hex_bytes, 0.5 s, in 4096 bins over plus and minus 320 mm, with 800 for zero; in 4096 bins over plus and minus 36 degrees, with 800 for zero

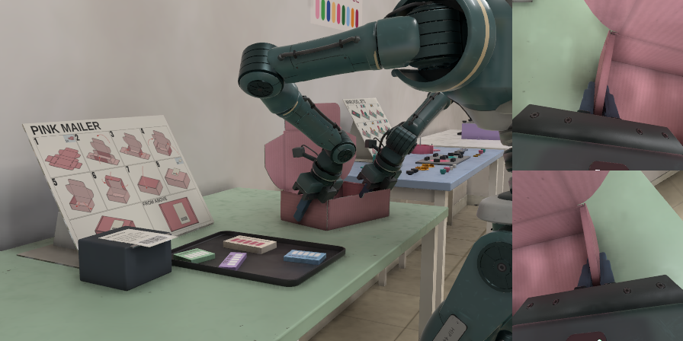R 284 298 1533, -37 82 45, 76 -1 65, 9. L 110 301 1385, -36 84 41, 76 1 65, 12. Base. Camera 326, 0 14 99, 100 1 0

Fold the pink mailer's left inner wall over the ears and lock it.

81E7FC7ED81B7CC80AFFF8317F47BF7D37CB7EBE927FF7FF7FC
